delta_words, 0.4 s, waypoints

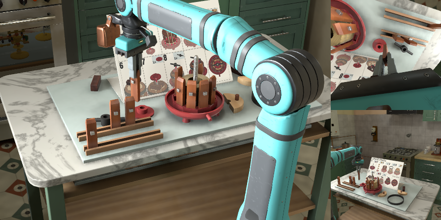R -83 744 1443, 0 100 0, -65 0 -76, 10. Camera 914, 0 52 86, 100 -1 0

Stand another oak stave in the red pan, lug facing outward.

R right 61 down 4 away 25 cw 28 close 10
